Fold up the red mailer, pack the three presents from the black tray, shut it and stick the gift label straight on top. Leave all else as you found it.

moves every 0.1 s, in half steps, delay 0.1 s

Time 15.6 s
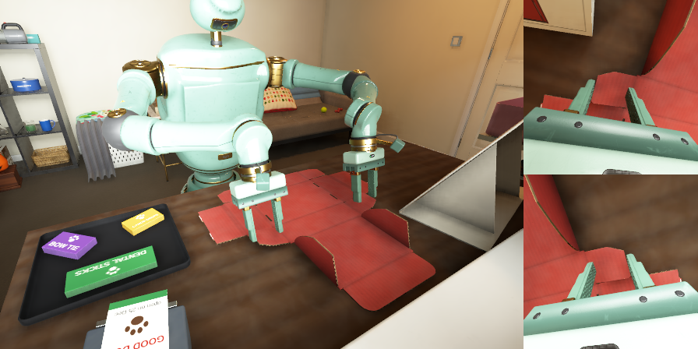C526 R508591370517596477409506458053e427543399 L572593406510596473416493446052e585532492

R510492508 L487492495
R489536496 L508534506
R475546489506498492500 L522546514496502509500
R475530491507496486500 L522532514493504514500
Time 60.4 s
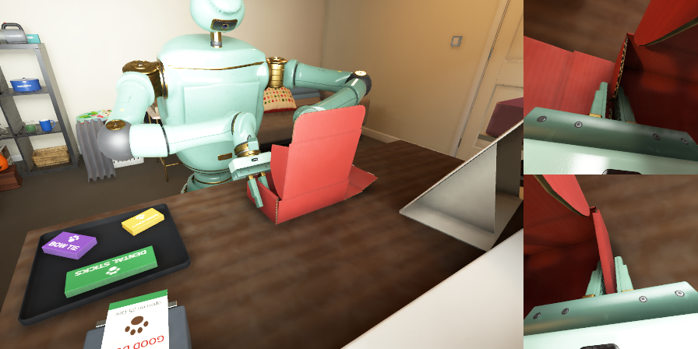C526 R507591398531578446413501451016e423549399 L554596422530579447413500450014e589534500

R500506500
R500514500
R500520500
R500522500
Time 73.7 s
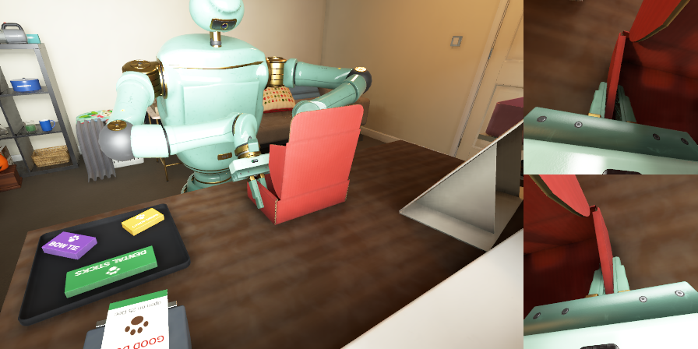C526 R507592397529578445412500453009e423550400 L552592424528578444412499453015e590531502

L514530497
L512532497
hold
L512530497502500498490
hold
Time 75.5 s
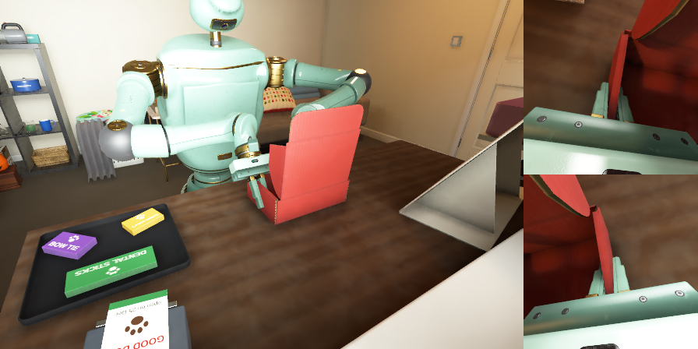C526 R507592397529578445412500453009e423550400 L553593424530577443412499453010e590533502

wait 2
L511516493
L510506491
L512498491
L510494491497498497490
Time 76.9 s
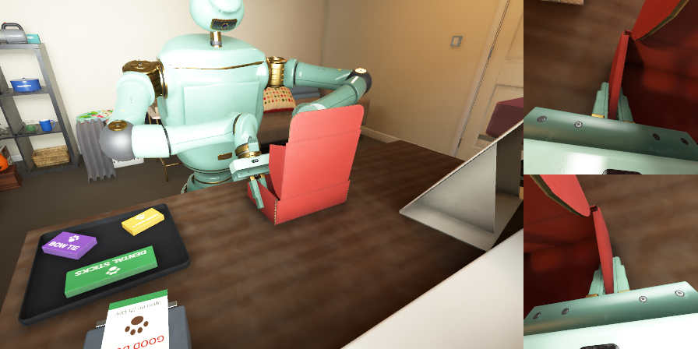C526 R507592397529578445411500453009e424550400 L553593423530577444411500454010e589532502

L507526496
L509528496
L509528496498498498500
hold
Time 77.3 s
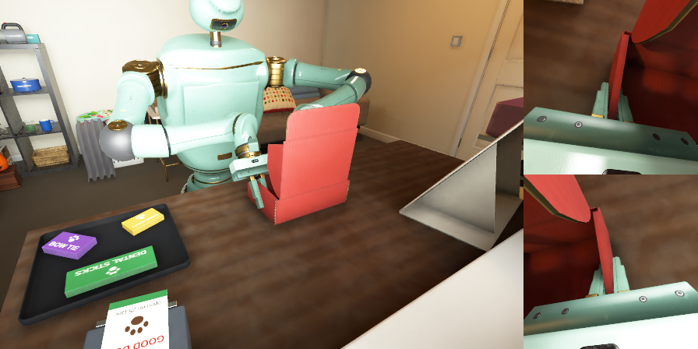C526 R507592397529578445412500453009e424550400 L553593423530577444411500454010e589532501

hold
hold
hold
hold
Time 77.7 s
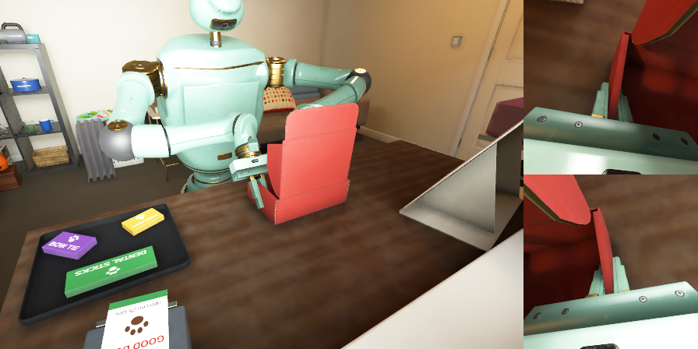C526 R507592397529578445412500453009e424550400 L553593423530577444411500454010e589532501

R500494502493498497520 L505494503496498499521
R499468506493498497527 L500462510496498499527
R493432516e502460491 L492424520
R484410530496498499508e504438489 L483410533497498497509
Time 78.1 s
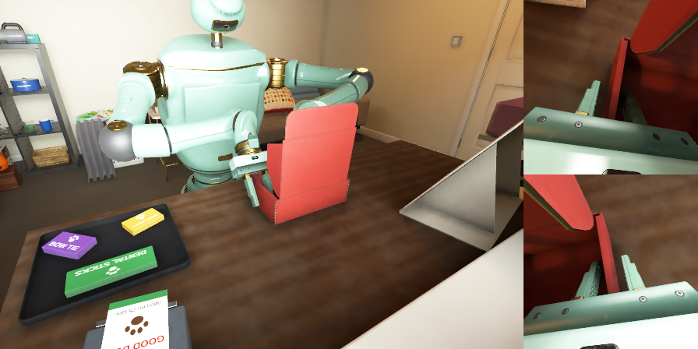C526 R506588398530578444412500453036e424549399 L553589425530577444412500453037e590531503

R472414537502500502500 L485418542504498501500
R462428539512500506511 L494432546514500507510
R450450540521500512500 L503454551521500512500
R438470541526502517510 L510472553526500515511
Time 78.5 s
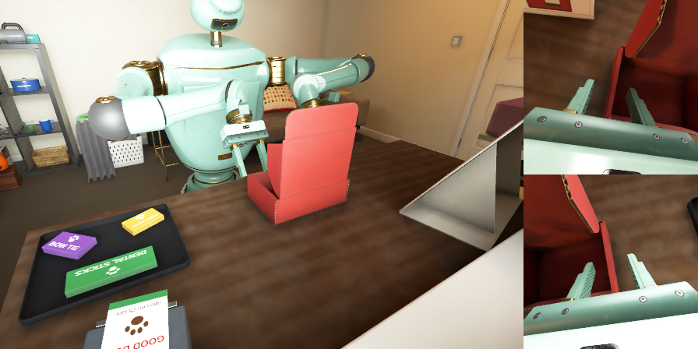C526 R500571406529580448412500452055e423536397 L551572434528581448412500453055e592520507

R433482540531502518500 L514482554530500516500
R432484542533500517511 L516484554530498516510
R432484542533500517500 L514484554531498518500
R435484539531500518500 L512484551528500516500
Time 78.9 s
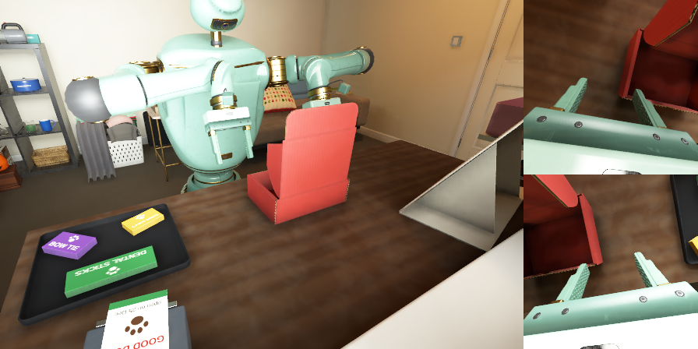C526 R485567414518592466412500452076e415525395 L555568445519592466412501453076e593514516

R461490525519500512500e475488499 L507490531519500510500
R486496511
R497502503
hold
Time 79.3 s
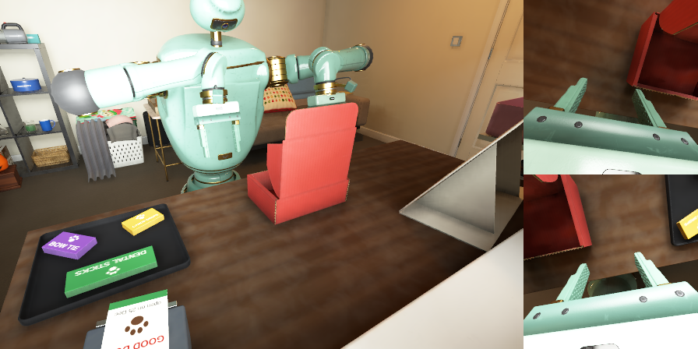C526 R479565419512596477412500452076e410522395 L556567450513596477412500453076e594513521

hold
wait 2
L500502502
hold
hold
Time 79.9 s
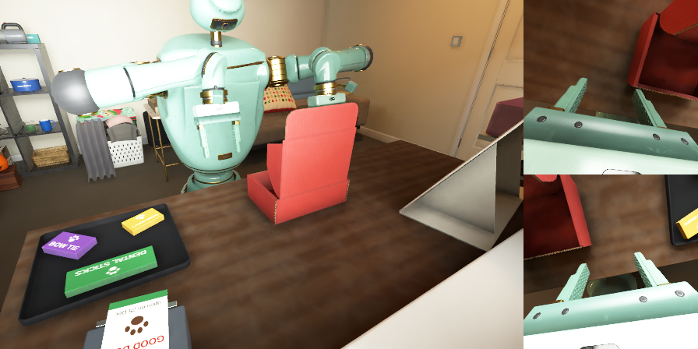C526 R479565419512597477412499452076e410522395 L556567450513596477412501453076e594513521

hold
L500500500 B501499504
B505496516
B511492531
B514490540
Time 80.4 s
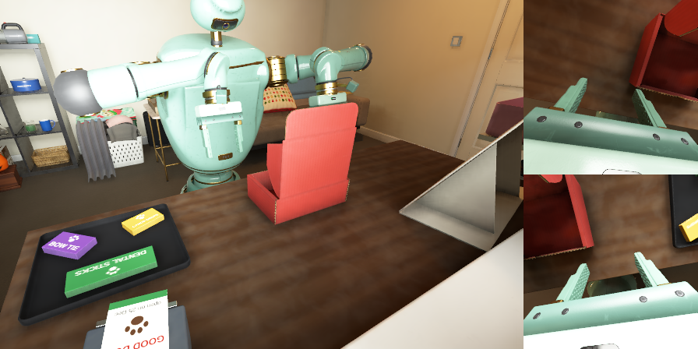C526 R482565418513596477414499449076e412522394 L558567452514596477413501450076e594513522

B513491538
B509493528
B504496513
hold
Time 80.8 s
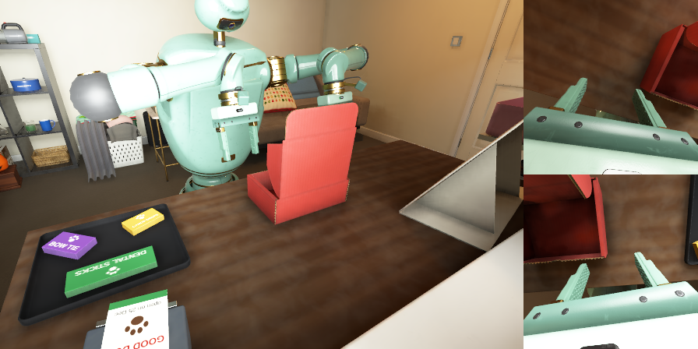C526 R492565416515597479419499441076e426522384 L565567457516596479419500442076e593513531

hold
hold
hold
R498494500e497484503 L498494500
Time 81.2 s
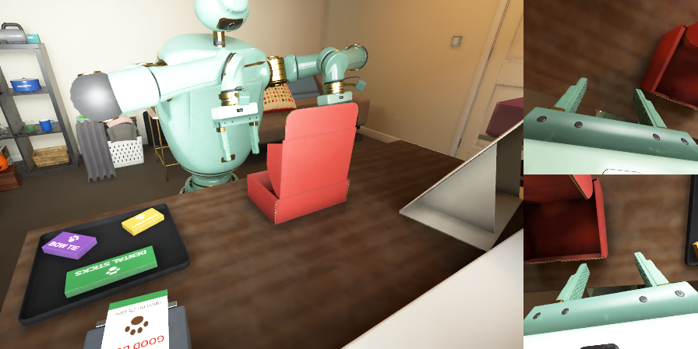C526 R492565415515597479419499441076e426522384 L565567457516596479419501442076e593513532

R498482502e491452506 L498482502e497486503
R498468502e487426513 L498468502e493476506
R498456502500500498500e484416518 L498456502498500498500e490464509
R498446502e482414520 L498446502e490456509
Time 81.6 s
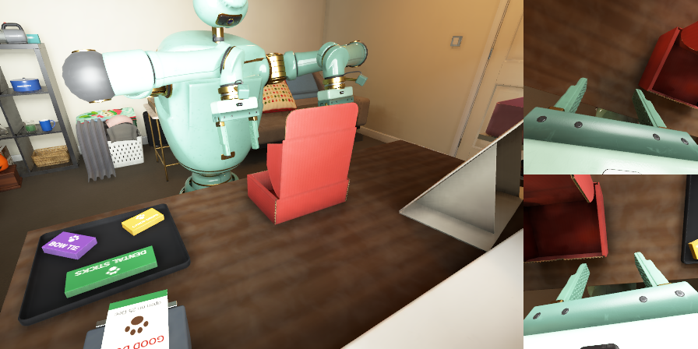C526 R492560416515596478419499441076e425513385 L565562457516596479419500442076e592510532

R498456502e488432517 L498454502e490462509
R500460500500500500500e489442517 L500460500e491462504
R498464500e491450514 L500466500e491464504
R498466500e493456514 L498468500e493468504
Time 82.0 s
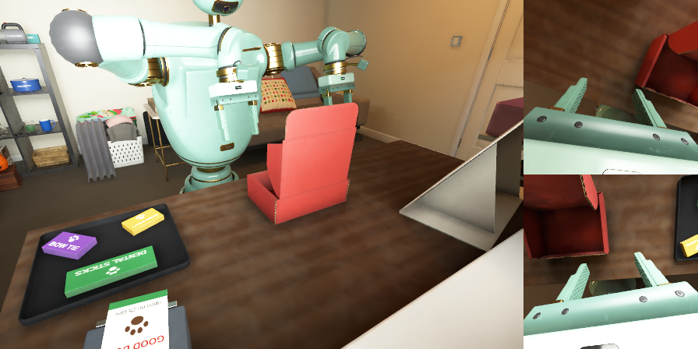C526 R491551416515596478419499441076e422497389 L564552457516596478419501442076e590501534

R498468500e494460512 L498468502e491472504
R500464502e493452514 L500462500e491464504
R500460502e493448516 L500458500e491458504
R500464500e493454514 L498464502e491464504
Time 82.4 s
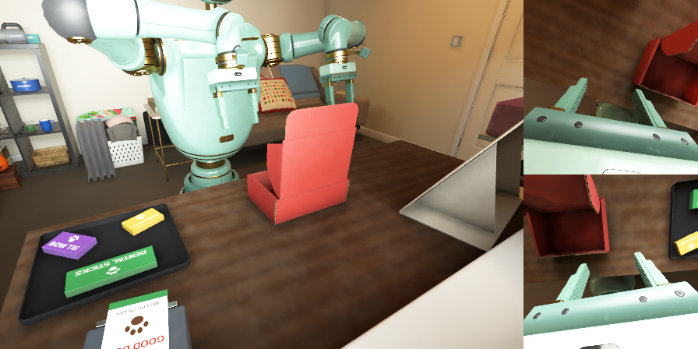C526 R491543416515596478419499441076e420487392 L564545457516596478419501442076e588494534

R498460498e493450514 L500460500e491462504
R500456500e493444516 L500456500e491458506
R498456500e493444516 L498456500e491456504
R498458500e495444515 L500458500e490458502
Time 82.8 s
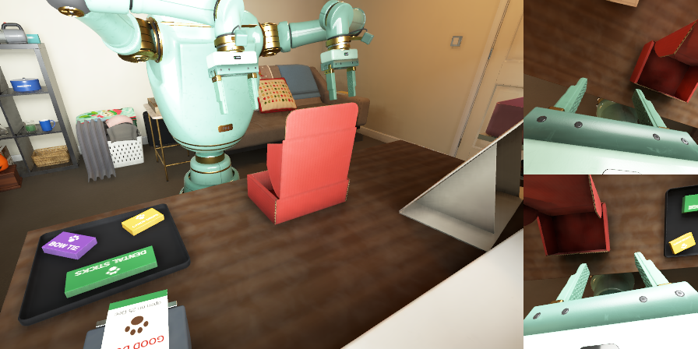C526 R491535416515596478419499441076e418476395 L564536457516596478419501442076e586485535

R500462500e497446515 L502464500e492460502
R502472500e499454513 L500474500e492468502
Re500470508 L500488500500500502500
hold
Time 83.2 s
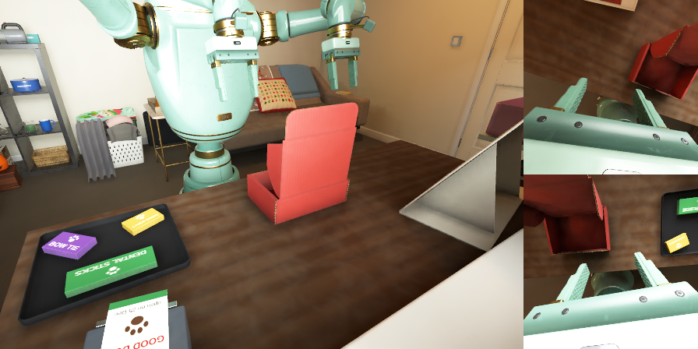C526 R492528416515596478419499441076e418465399 L564529457516596478419501442076e584477536

hold
hold
R498496500500500500500
hold
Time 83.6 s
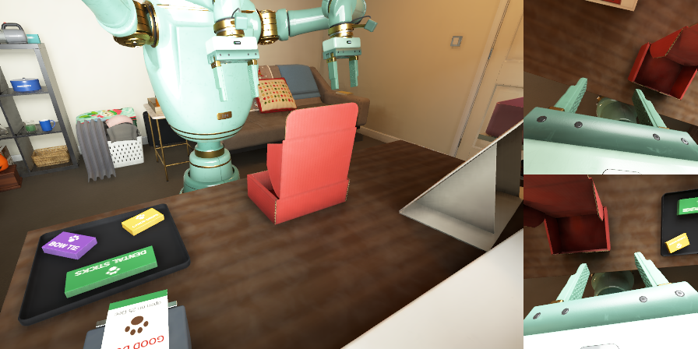C526 R492528415515596478419499441076e418463399 L565530457515596478419500442076e584476536

R487510495502510502500
R466532485506522501503
R450546479508532500500
R444548478506534501500
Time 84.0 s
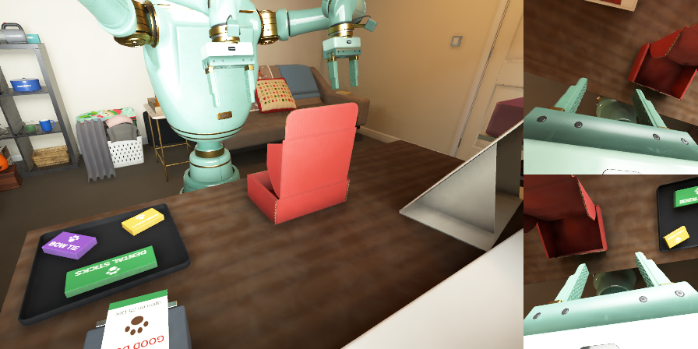C526 R487533413512597480413501450079e415465398 L565530457515596478419500442076e584476536

R444548478506534501500
R446548478506534501503
R448548477508534500500
R446548478508534500500
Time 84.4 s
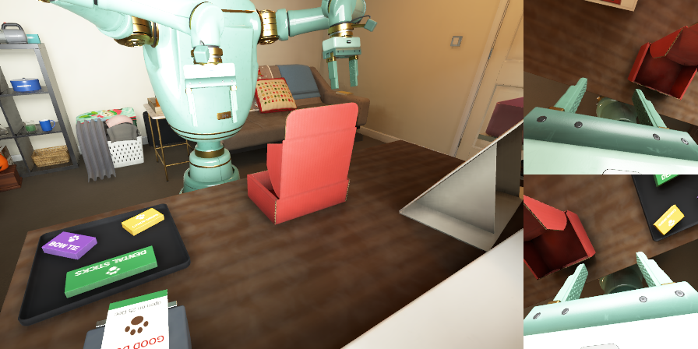C526 R476543408508598482404503474082e406470397 L565529457515596478419500442076e584476536

R446548478506534501500
R446548479506534501504
R446548479506534501500
R448548479506534499500
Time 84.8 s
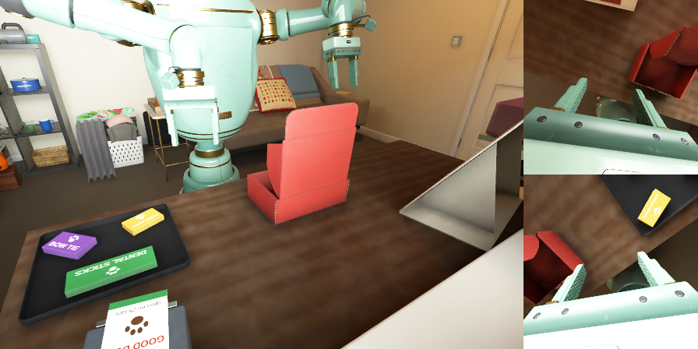C526 R464554403504599487400504499086e396477397 L565529457515596478419500442076e584476536

R448548477506534501500
R448546477508534500503
R446548479508534500500
R448548479506534501500
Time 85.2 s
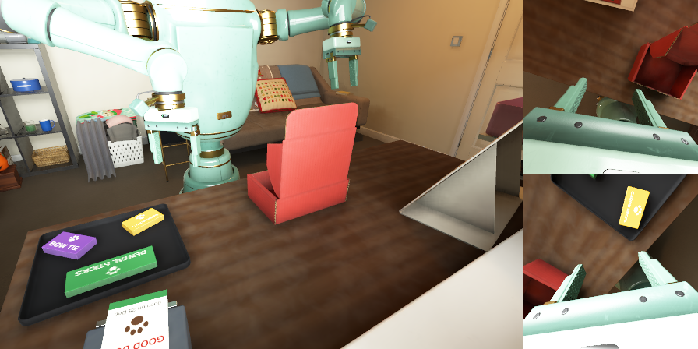C526 R453564398501600492403503525089e386483398 L565529457515596478419500442076e584476536

R448548479506534501500
R448548479506534501503
R448546477506534499500
R448546477506534499500
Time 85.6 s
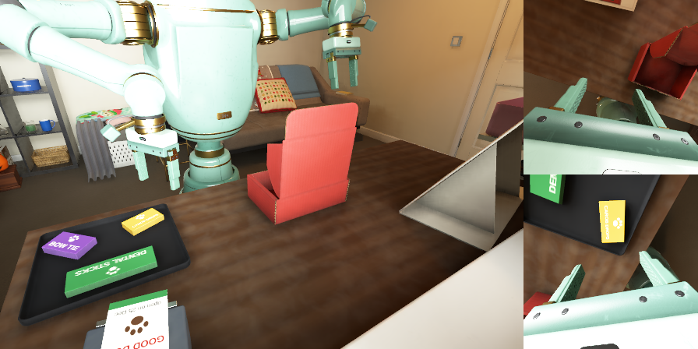C526 R442575393499600497413501549092e378488401 L565529457515596478419500442076e584476536

R462534484504524501500
R482516494502510502500
R496502501500502500500
hold
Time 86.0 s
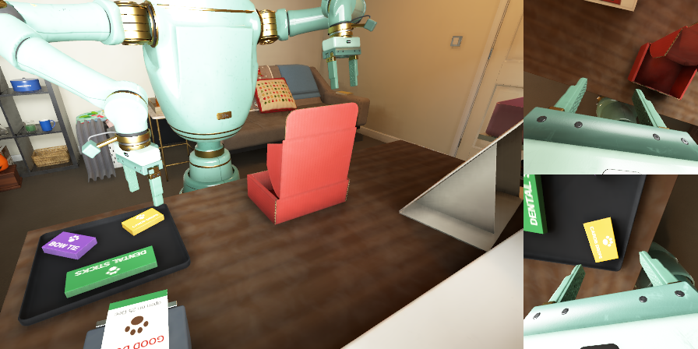C526 R436581390499600500421499561092e374491403 L565529457516596478419500442076e584476536

R500498500500500500484
R495518487
R490550465500502500500
R488564466
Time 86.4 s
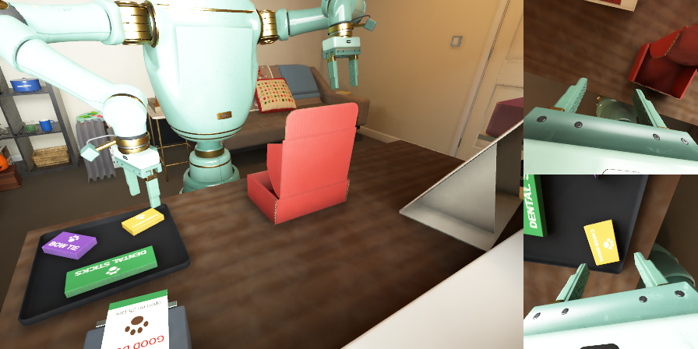C526 R435584388499600501421499561076e374491403 L565529457516596478419500442076e584476536

R494554483
R497530497
R500512500
R500506502498502498465
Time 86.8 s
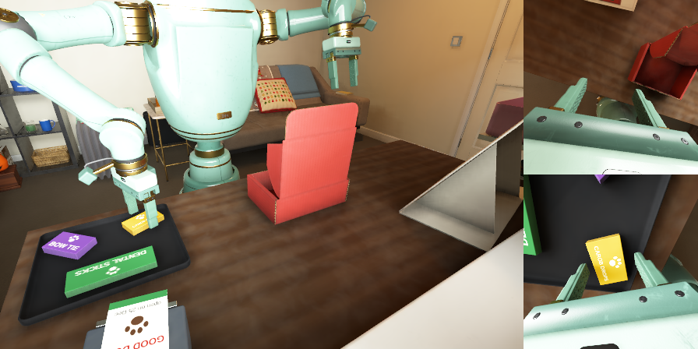C526 R434593385499600501421499562076e378496402 L565529457516596478419500442076e584476536

hold
R500506502500500498500
hold
hold
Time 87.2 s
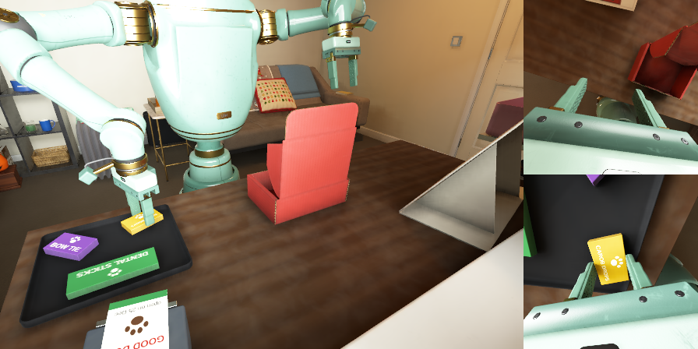C526 R434593385499600501422499562049e378496402 L564529457516596478419500442076e584476536

hold
R504460501
R509418504500498498500e477462507
R531410520500488500500
R558430538502478502500
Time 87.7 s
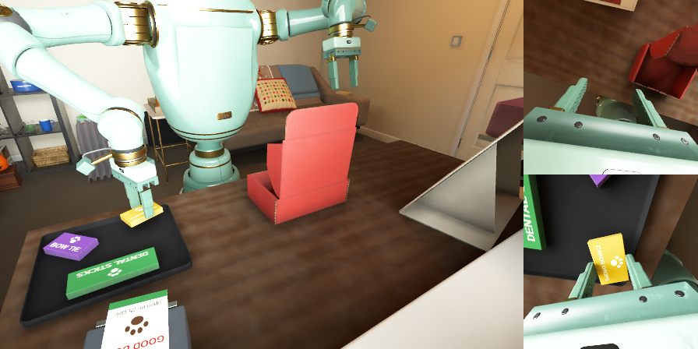C526 R435585385500600500421500561049e375492403 L565530457515596478419500442076e584476536

R579454550500470502500
R587474556500466500500
R589484560502464498500
R589484560502464498500
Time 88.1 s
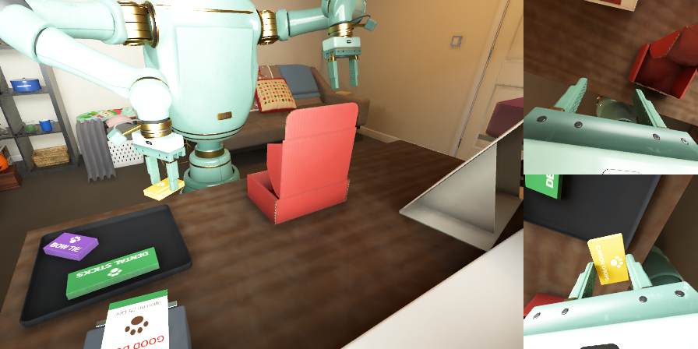C526 R450575395499600500410499544049e385488399 L565529457516596478419500442076e584476536

R588484560502464500500
R587484558500464500500
R589484558500464498500
R589484560502466498500
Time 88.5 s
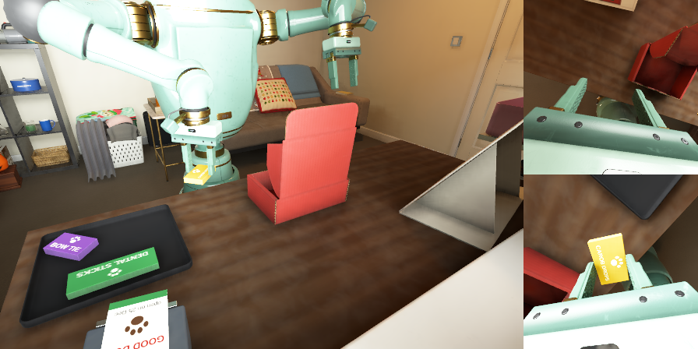C526 R468572407499600500402499519049e404487395 L565529457516596478419500442076e584476536

R591486557502466500500
R592486553500464500500
R594490542500466498500
R601494530502468498500
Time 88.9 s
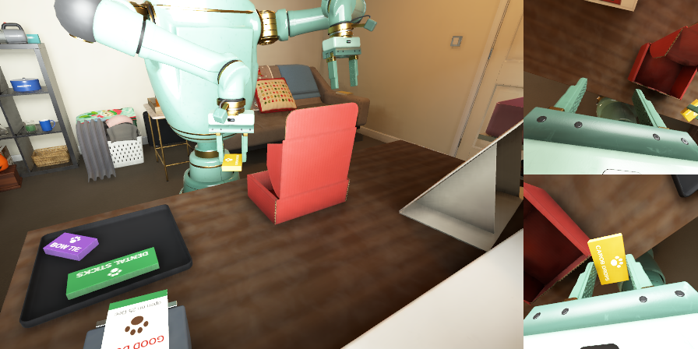C526 R488569419499600500400499493049e425487396 L565529457516596478419500442076e584476536

R604502513502472498500
R607506500500474498500
R607506492500476498500
R606506490498476498500
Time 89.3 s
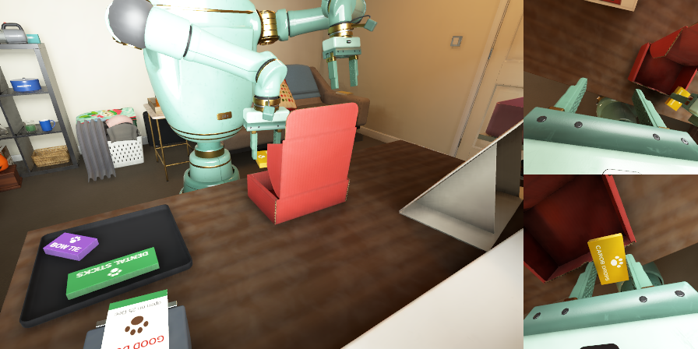C526 R510569424499600501404499471049e445491403 L565529457516596478419500442076e584476536

R606508488497476497500
R598508490499478496500
R562504492500486498500
R521500495
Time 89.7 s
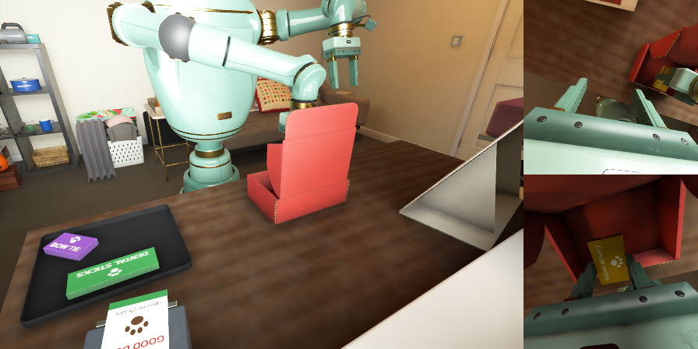C526 R532571422499600501411500455049e463498416 L565529457516596478419500442076e584476536

hold
hold
hold
hold
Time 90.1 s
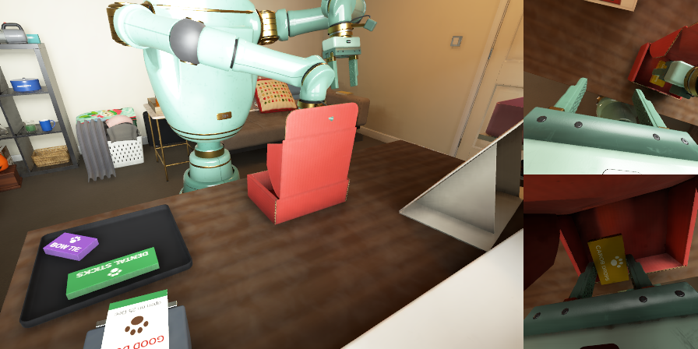C526 R535571422499600501412500453049e465498419 L564529457516596478419500442076e584476536

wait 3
R500498500
hold
hold
R504542501
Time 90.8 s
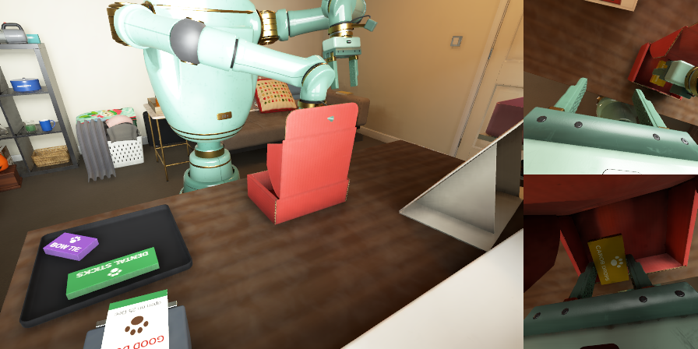C526 R535571421499600501412500453049e465498419 L565529457516596478419500442076e584476536

R508586500498500498500
R506604501
R502592500
R498564500
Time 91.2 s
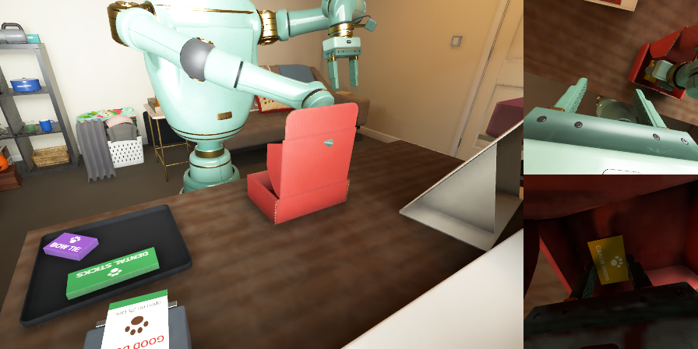C526 R537588421499600500412499453049e468508424 L565530457516596478419500442076e584476536

R498536500500500498513
R498516500
hold
hold
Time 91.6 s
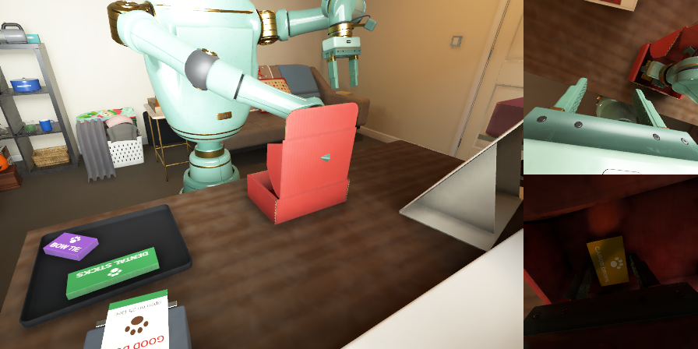C526 R536595421500600500412500453062e469514429 L565529457516596478419500442076e584476536

hold
hold
R500454502e499466478
R500408500
R496386499
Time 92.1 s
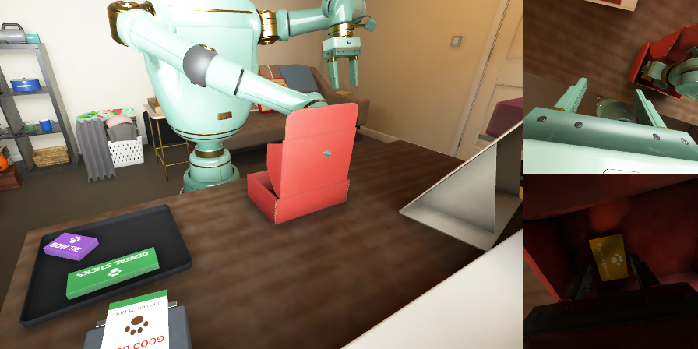C526 R537588421500600500412500453062e468512427 L565529457515596478419500442076e584476536

R486396501500498502503
R454424504500492502500
R418456508502488502503
R393480508502486502500
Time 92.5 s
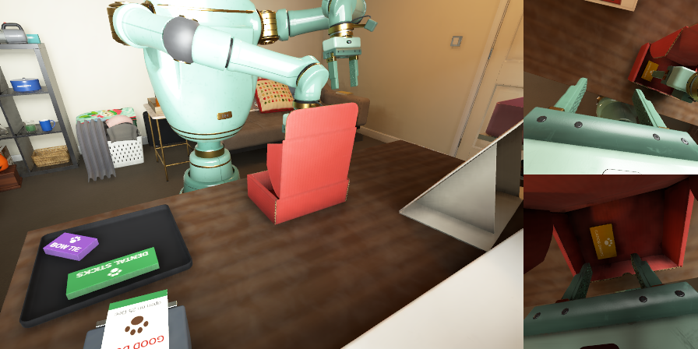C526 R530570422500600499414500450066e462498416 L565530457515596478419500442076e584476536

R387492509500484502500e412472440
R386496512500484502500
R387496509502484502505
R390498494502482502500
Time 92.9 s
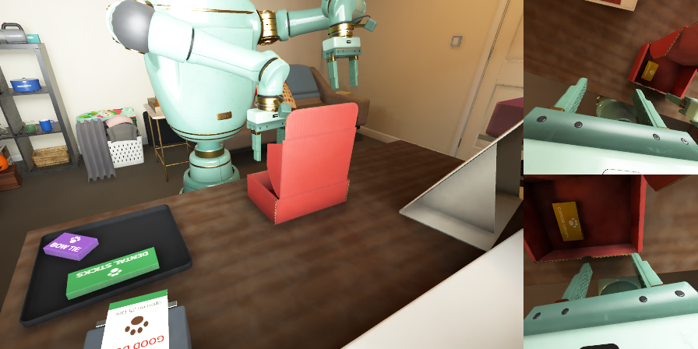C526 R507568424501600499420500440071e443492402 L565529457515596478419500442076e584476536

R390504478503482503500
R397510462501482504500
R401512451500482502504
R401512445500482502500
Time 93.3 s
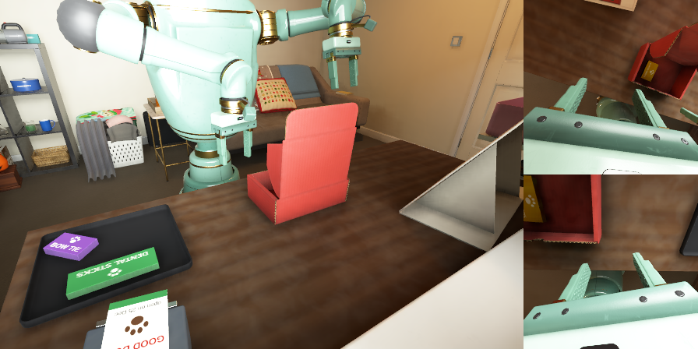C526 R485569418500600500428500430075e422491396 L565529457515596478419500442076e584476536

R404512446500484502503
R406512446500484502500
R406512446500482500500
R403514444500482500500
